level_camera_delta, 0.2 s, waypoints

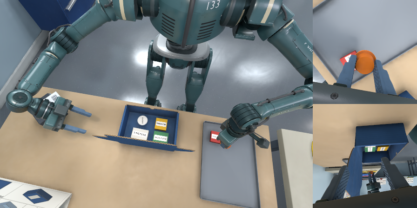R -271 584 186, 76 64 -13, 6 13 99, 60. L 285 631 121, 13 98 -17, -82 1 -58, 31. Base. Camera 757, 1 91 41, 100 -1 0

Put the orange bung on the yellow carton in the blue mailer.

R500501500500499501500 L460500530501519501494 B500500500
